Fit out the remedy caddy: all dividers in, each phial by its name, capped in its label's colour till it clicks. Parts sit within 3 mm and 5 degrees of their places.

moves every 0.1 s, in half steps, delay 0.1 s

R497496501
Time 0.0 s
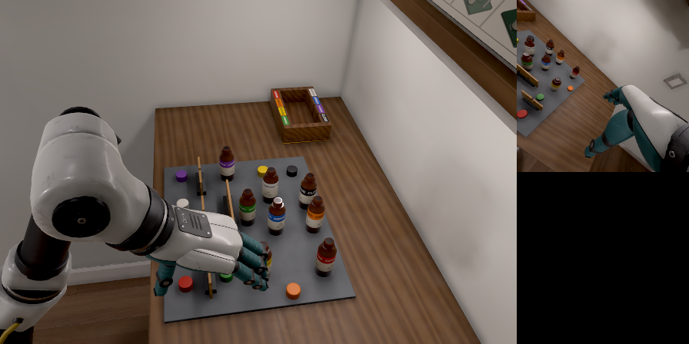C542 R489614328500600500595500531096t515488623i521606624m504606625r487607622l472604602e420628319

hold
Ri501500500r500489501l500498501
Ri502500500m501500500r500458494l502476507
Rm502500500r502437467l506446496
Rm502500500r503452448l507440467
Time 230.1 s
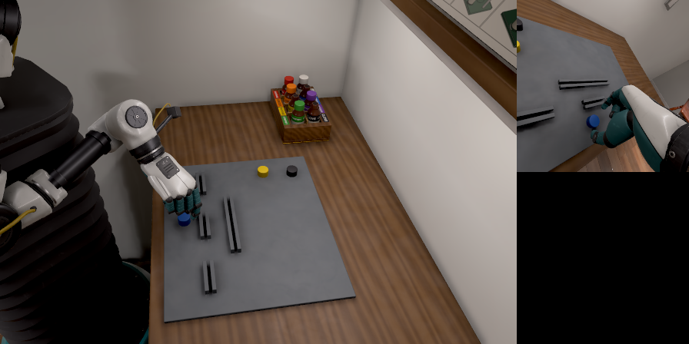C542 R465671410500600500581500441031t515515624i515579626m506544574r490540566l479539559e390637367

R502532502
R499538504t500504500i500494500
R499528504t500504500i500494500
R499516504t500504500i500494500
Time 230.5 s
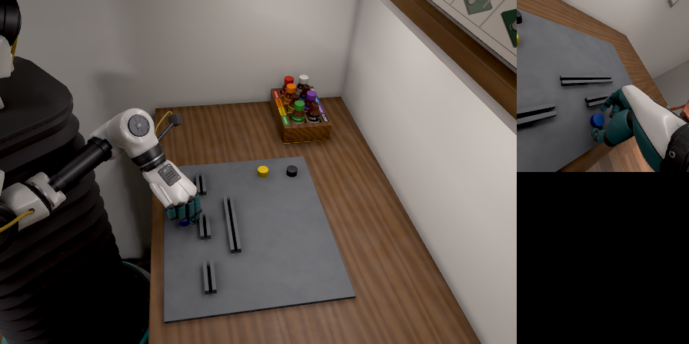C542 R465677410500600500581500441024t515519624i515572626m506544574r490540566l479539559e388637368

Rt500504500i500494500
Rt500504500i500494500
Rt499504500i500494500
Rt500505500i501493500
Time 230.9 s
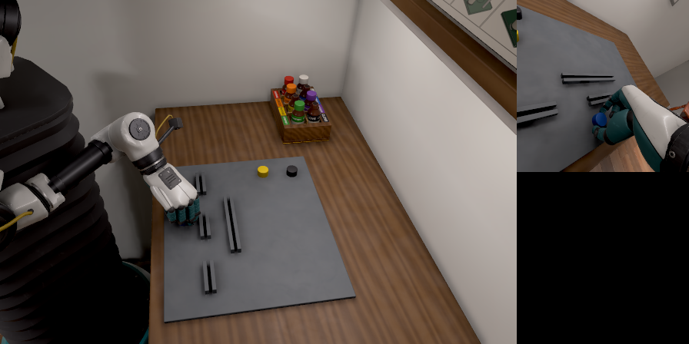C542 R465678410500600500581500442015t515524624i515565626m506544574r490540566l479539559e388637368

Rt500502500i500496499
Rt501508498i501491497m500500498r500500498l500501499
Rt501514496i502487495m500500497r500500497l501500497
Rt501516496i502486495m500500497r500500497l501500497
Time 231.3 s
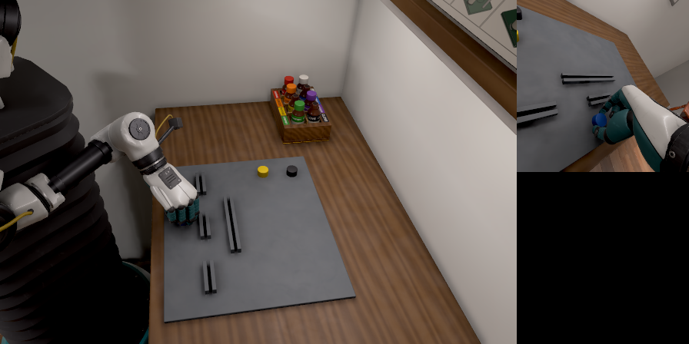C542 R465678410500600500581500442013t515524625i515562626m506544573r490540565l479539558e388637368

Rt501516496i502486496m500500497r500500497l501501497
Rm500500497r500500497l501501498
R501488504m500500497r500500497l500500498
R503470507500496500500i502485495m500500497r500500497l500500498
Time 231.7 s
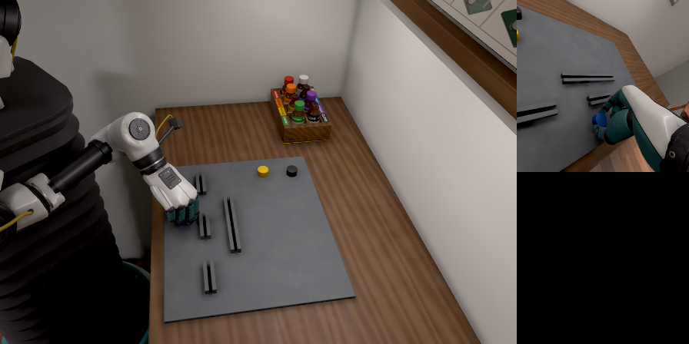C542 R465678410500600500581500442013t515526624i515562626m506544569r490540561l479540555e388637368

R515452519500486498500
R530442538500476498500m500500497r500501497l500501498
R545438554500470500500
R554440566500466500500m500500497
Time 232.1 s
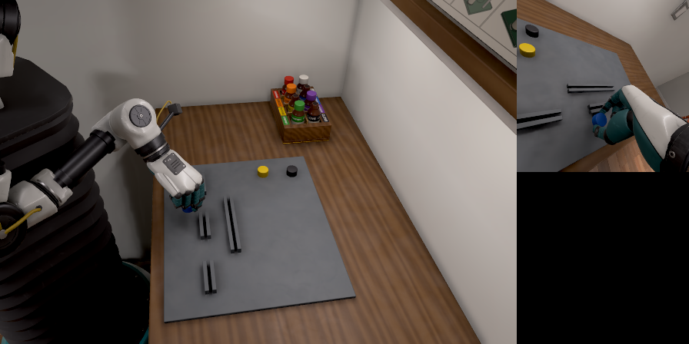C542 R469669414501600500587499451013t515526624i515562626m506544566r490541558l479540552e392637368

R559440571500464500500
R561442571500464500500m500501498r500501499l500501499
R561440571500464500500
R561442571500464500500
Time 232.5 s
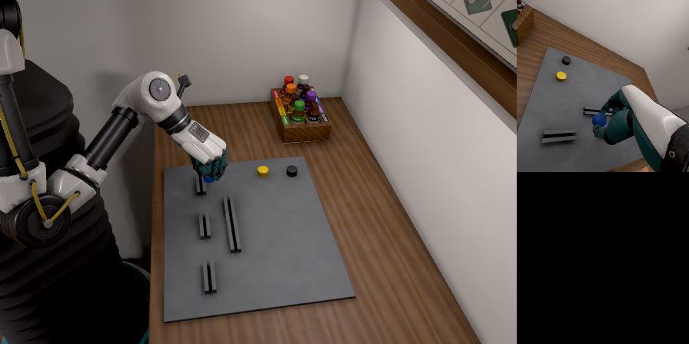C542 R481658427500600500596500473013t515526624i515562626m506545563r490542557l478541551e407641376

R557444569500466500500r499501499
R552450562502470498500
R542458552502476498500
R528470537500482498500
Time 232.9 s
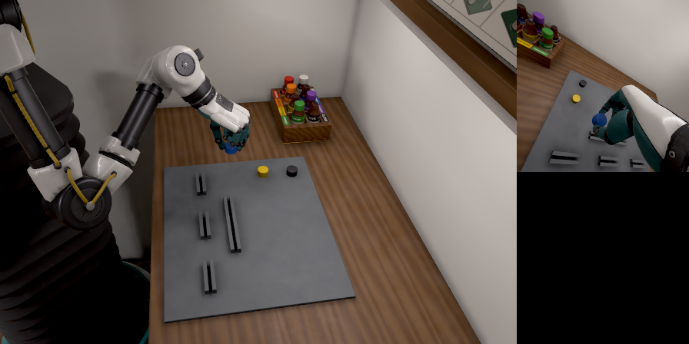C542 R492648440500600501600500495013t515526624i515562626m506545563r490543556l478542551e422641386

R516480523500488500500
R506490511
hold
hold
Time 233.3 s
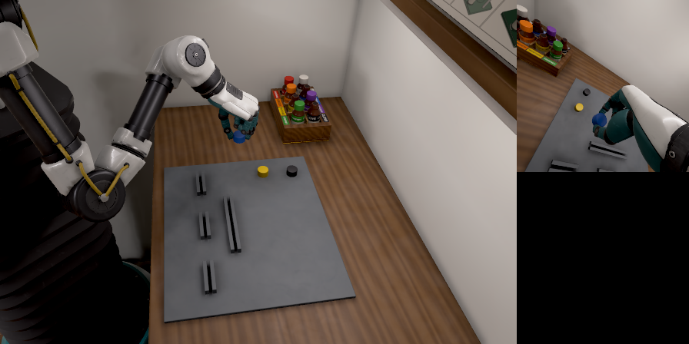C542 R495645444500600501600500502013t515526624i515562626m506545563r490543556l478542551e428640390

hold
hold
hold
R496496501
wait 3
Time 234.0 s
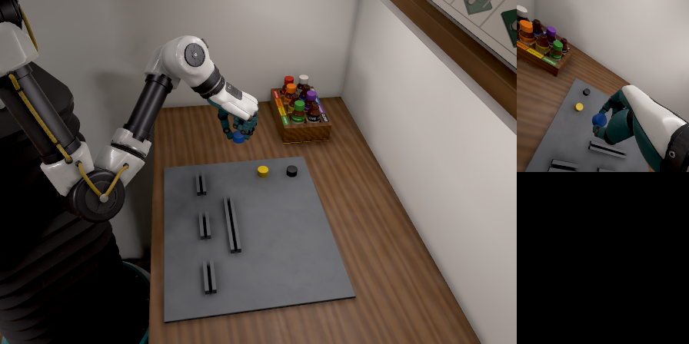C542 R495645443500600501600500502013t515526624i515562626m506545563r490543556l478542551e428640390

B500500501
B500500511
B500499529
B500499545
B499499551
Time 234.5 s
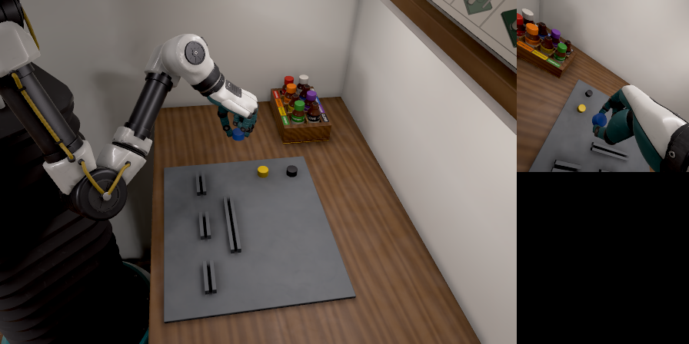C542 R494645448500600501600500505013t515526624i515562626m506545563r490543556l478542551e429640392

B499499545
B500499528
hold
hold
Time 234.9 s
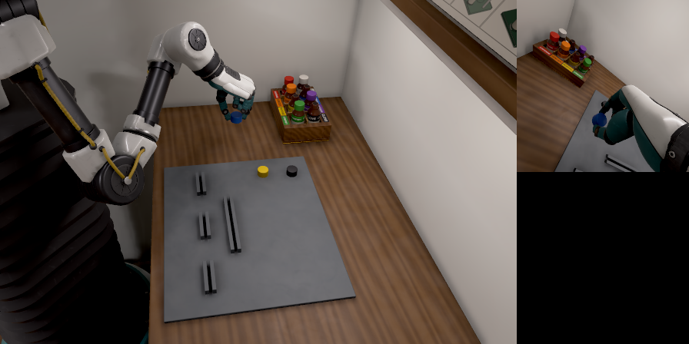C542 R492645463500600501599500517013t515526624i515562626m506545563r490543556l478542551e434640400

hold
hold
hold
hold
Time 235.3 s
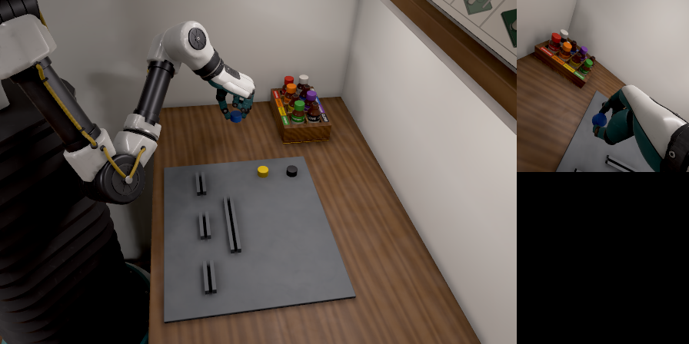C542 R492645463500600501599500517013t515526624i515562626m506545563r490543556l478542551e435640400

R511498518500494500500
R528500537500488500500
R548502558500482500500
R560502571500478500500
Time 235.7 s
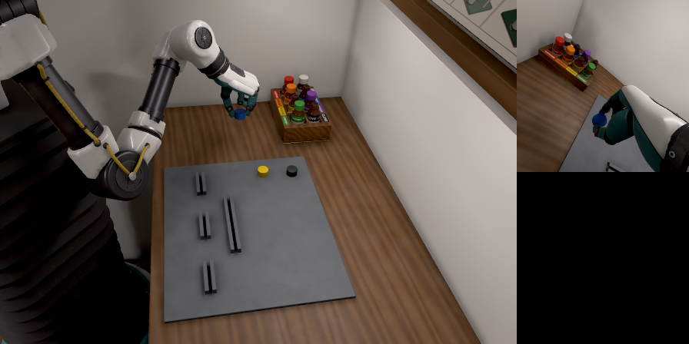C542 R496645468500600501598500522013t515526624i515562626m506545563r490543556l478542551e436639403

R567502582500474500500
R572504588501472498500
R572504588501470498500
R574504588503470499500
